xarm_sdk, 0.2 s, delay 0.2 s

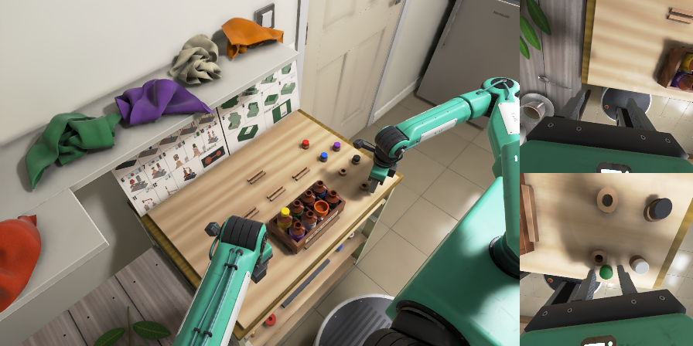R 407 -247 40, 0 0 -100, 35 -94 0, 40. L 407 305 183, 0 0 -100, 1 -100 0, 80. Base. Camera 163 466 953, 47 -40 -79, -68 -74 -3
right.set_servo_cartesian([407.5, -247.1, 39.9, 179.9, 0.1, 20.3])
right.set_gripper_position(312)
left.set_servo_cartesian([406.8, 304.7, 183.4, 179.9, 0.1, 0.4])
left.set_gripper_position(619)
base.move(0.0, 0.0, 0.0)

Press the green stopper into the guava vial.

right.set_servo_cartesian([406.9, -246.5, 35.6, 179.9, 0.0, 20.3])
left.set_servo_cartesian([406.9, 304.7, 183.4, 179.8, 0.1, 0.4])
